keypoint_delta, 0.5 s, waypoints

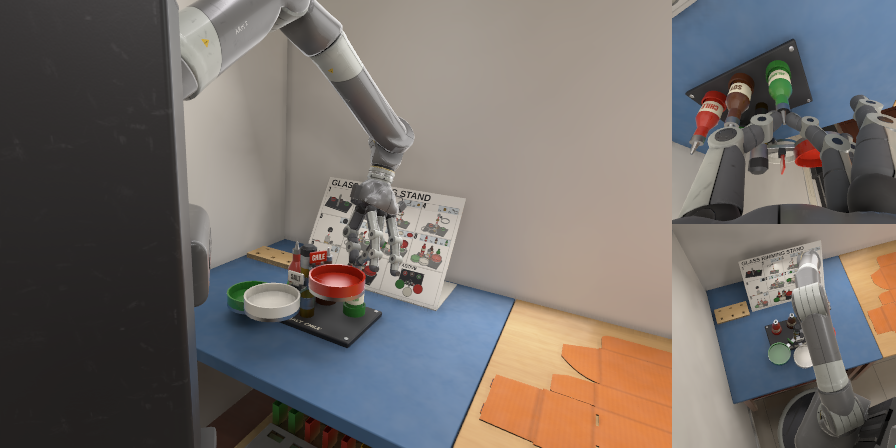R 69 340 894, -22 94 -27, 55 -11 -83, 3, tips 0 -14 175, 30 95 177, 0 12 178, -30 95 176. Base. Camera 499, 1 29 96, 100 -5 0

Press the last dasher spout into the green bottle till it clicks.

R500516500503499496498500504t500507497i500500500m500490495r500501500 B500500500
